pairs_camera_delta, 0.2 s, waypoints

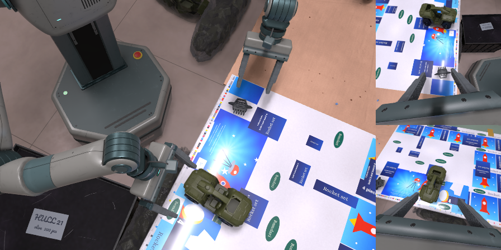R -16 171 859, 46 44 77, -36 88 -29, 128. L 208 -124 1017, -13 72 69, -97 -22 5, 82. Camera 1037, 0 -37 -93

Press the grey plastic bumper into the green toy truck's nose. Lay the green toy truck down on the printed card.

R: position x=+44 y=-6 z=+48 rotation rx=-0.5 ry=-0.9 rz=+10.1 | L: position x=-18 y=+24 z=+44 rotation rx=+5.0 ry=+2.9 rz=-0.6
